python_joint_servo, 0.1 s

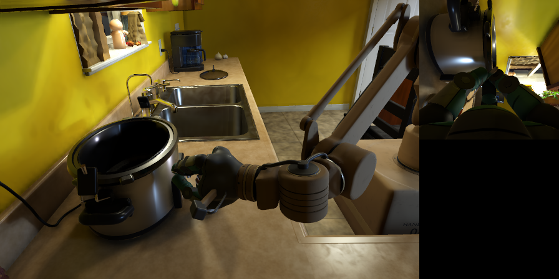R joints 51 53 120 -83 65 121, 367 -721 174, -43 -89 -11, -54 16 82, 0, tips 0 -13 120, 8 5 119, -8 5 119. Torso joints 68. Camera 794 -643 446, -90 -5 -43, -3 100 -5
arm.servo_j([0.885, 0.925, 2.102, -1.451, 1.140, 2.114])
arm.gripper.move(0.000)
arm.move_thumb(0.000, -0.013, 0.120)
arm.move_index(0.008, 0.005, 0.119)
arm.move_middle(-0.008, 0.005, 0.119)
torso.move(0.068)

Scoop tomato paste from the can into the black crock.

arm.servo_j([0.871, 0.966, 2.056, -1.464, 1.163, 1.977])
arm.move_thumb(0.000, 0.001, 0.110)
arm.move_index(-0.004, -0.003, 0.109)
arm.move_middle(0.004, -0.002, 0.109)
